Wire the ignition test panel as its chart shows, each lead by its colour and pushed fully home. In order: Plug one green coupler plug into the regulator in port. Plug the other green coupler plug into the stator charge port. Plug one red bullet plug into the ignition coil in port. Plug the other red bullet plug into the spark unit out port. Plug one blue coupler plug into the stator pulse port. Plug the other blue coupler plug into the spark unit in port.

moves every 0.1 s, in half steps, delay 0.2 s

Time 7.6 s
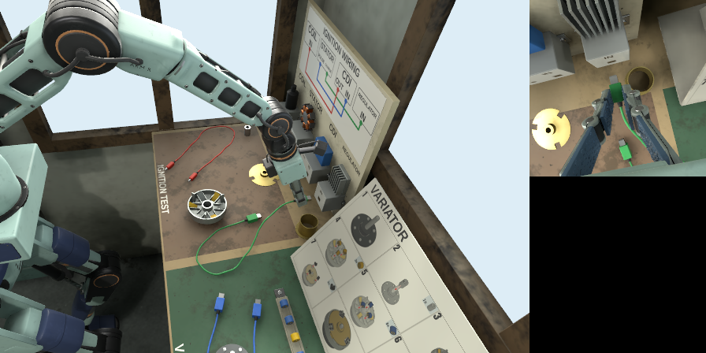C547 R539675397536593509526500403017e445561368

hold
hold
R504500501
R510500503
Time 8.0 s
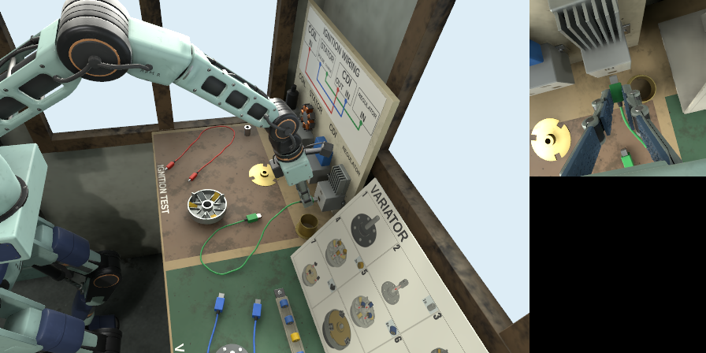C547 R542676398536593508525499403017e446563369

R512500502
R510500503
R510500503
R513502504
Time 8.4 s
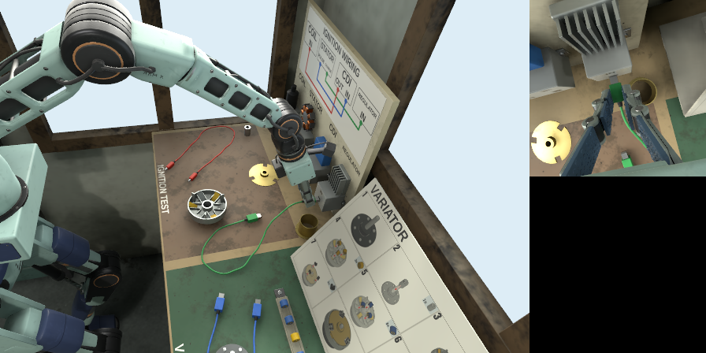C547 R543676398536593508525499403017e447565369

hold
hold
R504502501
hold
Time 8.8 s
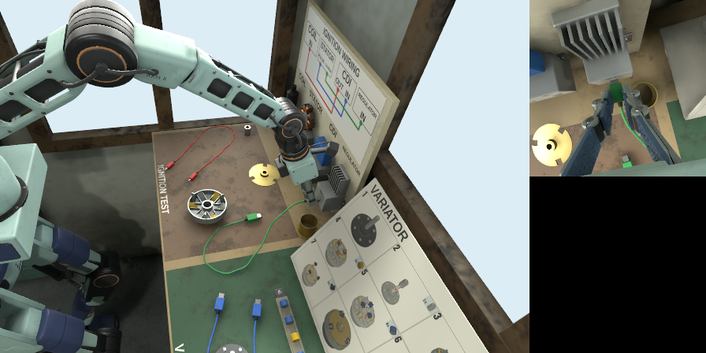C547 R545676399536593508525499403017e448566370

hold
R510502503502500498500
R517502504
R521502505501500496500
R525502507
R521502505
hold
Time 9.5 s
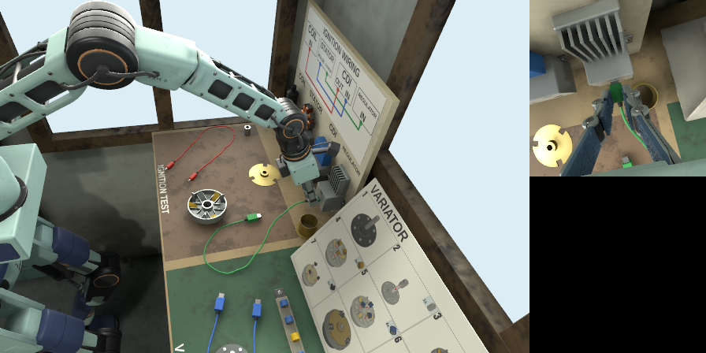C547 R546676399536593509525499403017e449567370

hold
R506502501
R496502499500500498500
R494500499
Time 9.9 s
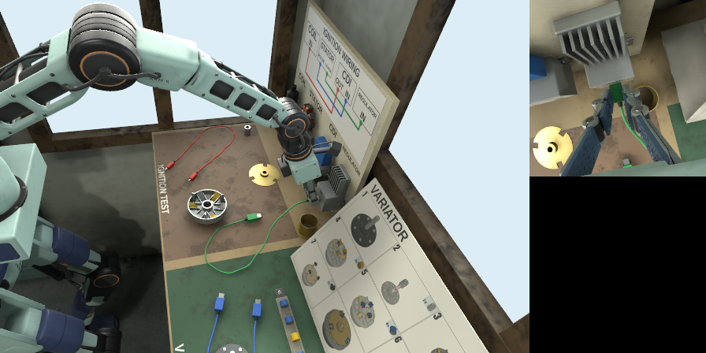C547 R546676399536593508525499403017e449568370

hold
hold
R496500499500500502517
hold
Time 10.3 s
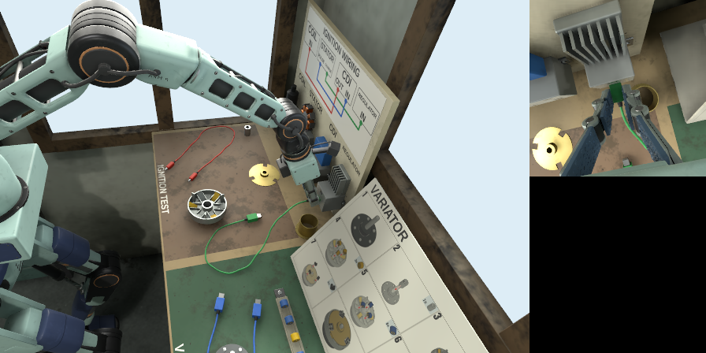C547 R546676399537592508525499403017e448566370

hold
hold
hold
hold
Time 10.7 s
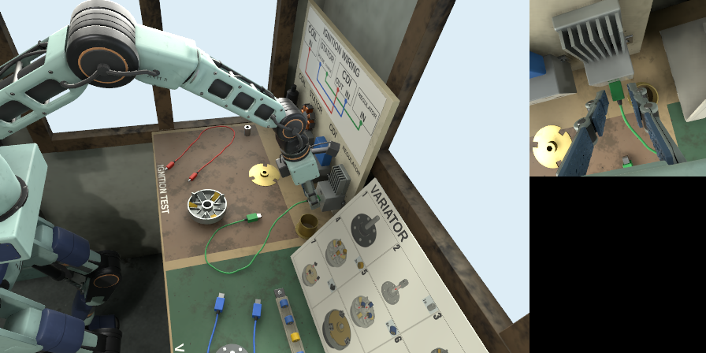C547 R546676399537593508525499403034e448566370

R494490499500498500500
R479470497
R454460492500496502500
R424468490499492506500
R406490489497488510500
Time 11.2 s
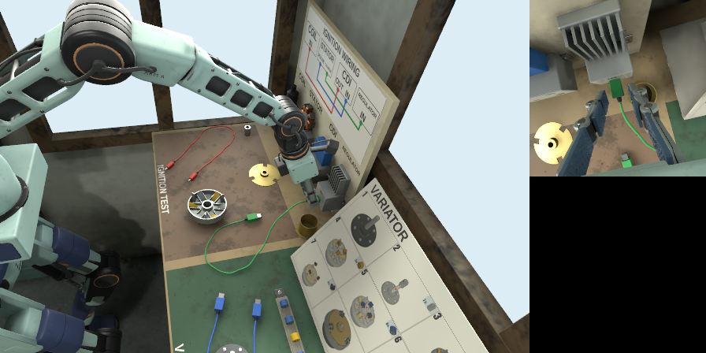C547 R544673398537593509526499403034e446563369

R398510492497486510500
R398526492497486510500
R402534491496486513500
R423540495496486513500
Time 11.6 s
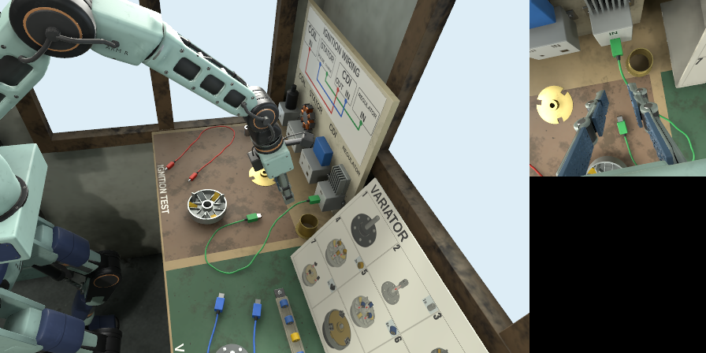C547 R525670396531594510533499406034e437552365

R455542498497488508500
R480536499499492506500
hold
hold
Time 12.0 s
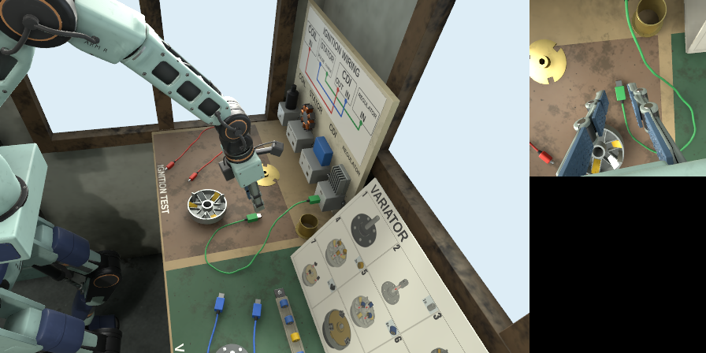C547 R508678395524597511543499410034e434549364

R498500500
hold
R500508498500504500500
R500518498500510500500
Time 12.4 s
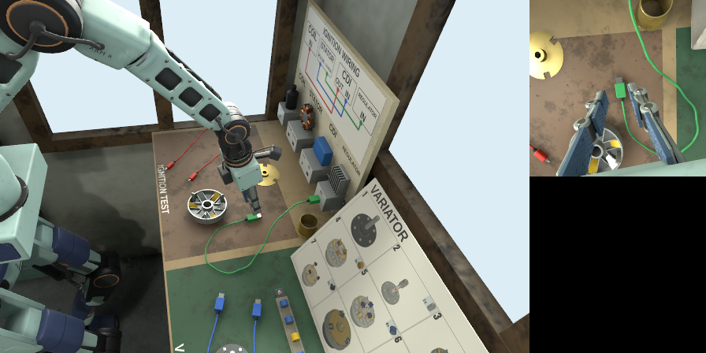C547 R507680395522597511544500410034e435550363

R498532498500512502500
R497544496500514500500
R497546496500512500500
R498540498
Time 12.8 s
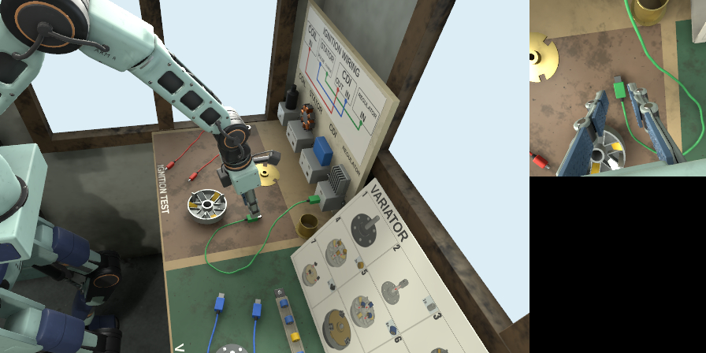C547 R507684395522597510538500408034e437552365

R500526500
hold
hold
hold
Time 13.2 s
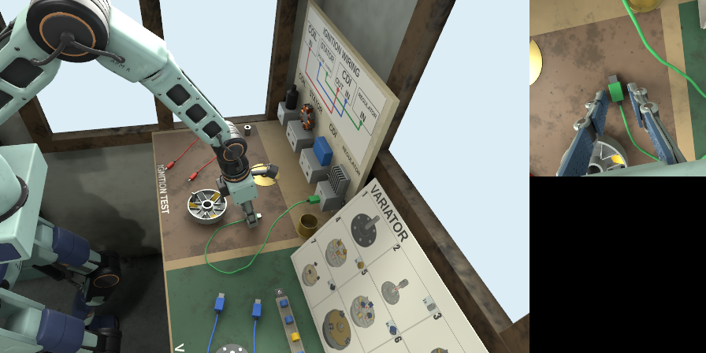C547 R507693394522597508533501406034e441556368

hold
R500500500500502500466
hold
hold
hold
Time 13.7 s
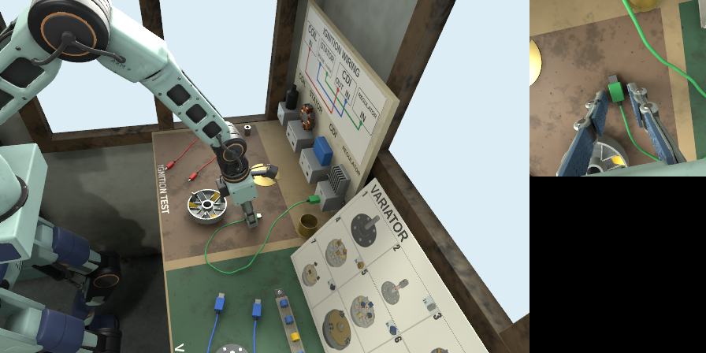C547 R507693394523597508533500406031e441556369

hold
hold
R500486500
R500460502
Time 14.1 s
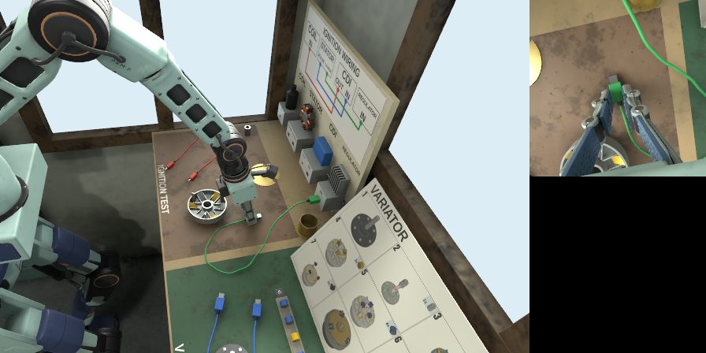C547 R507693394523597508533500405017e441556369

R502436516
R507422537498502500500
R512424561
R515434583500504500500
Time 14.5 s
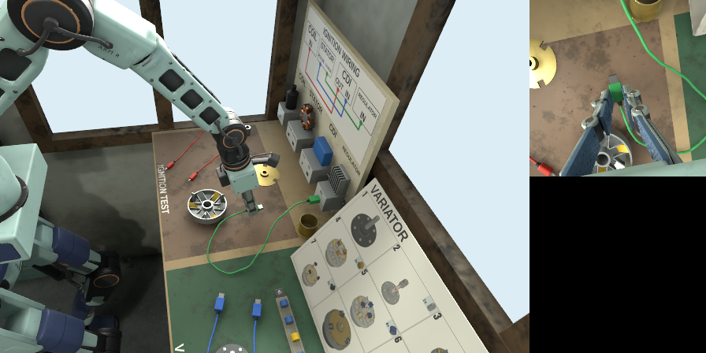C547 R507683397523597508532500405018e437552368

R517456595500504500500e498504543
R518474602500504500500
R521488606500504500500
R521496608500504500500
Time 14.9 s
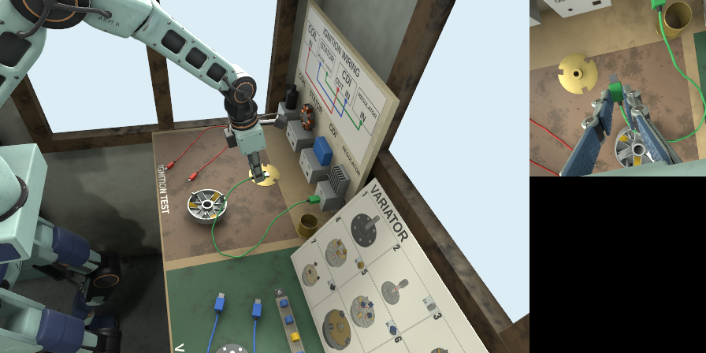C547 R511670415523597507530499405017e433549376

R521504608500504498500
R522508604
R530516589502504498500
R545528562
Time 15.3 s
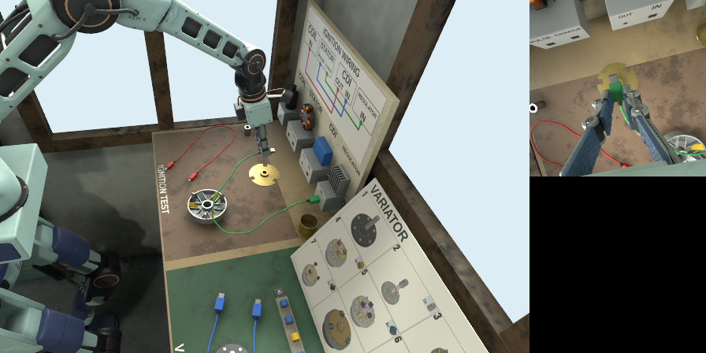C547 R515670439523597505527499404017e436556390

R552532539502502500500
R549522521
R534512509
R514504502
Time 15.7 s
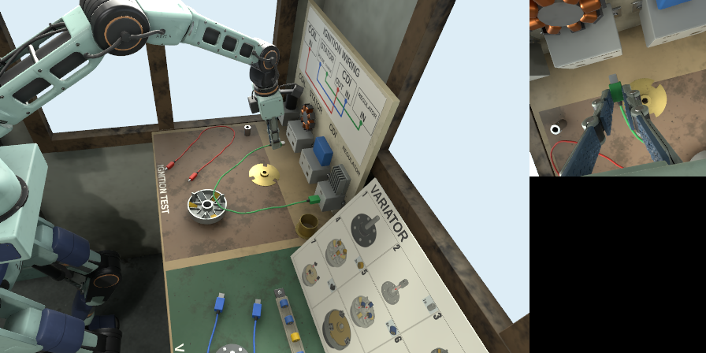C547 R525675451523597505525499403017e443570400

R504500499500500498500
hold
hold
R504498499
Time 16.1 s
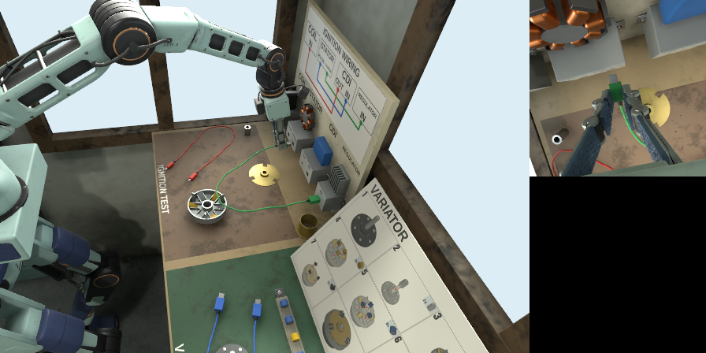C547 R528676452524597505525499403017e445575401

R510496501
R514498502
R517500506500500498500
R523500507
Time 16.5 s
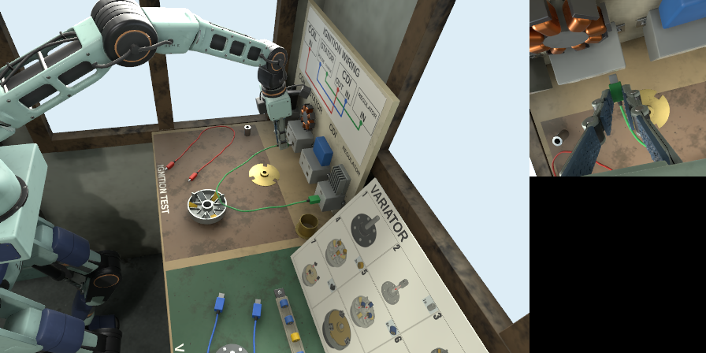C547 R529676452523597505525499403017e445576402

R531500508501500494500
R527500506
hold
hold
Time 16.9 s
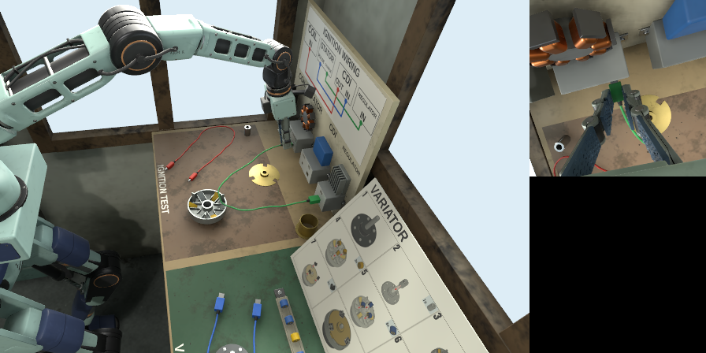C547 R532676453523597504525498403017e447581403

hold
R514498502
R512498502
R504498499502500498500
R496498499500500500500
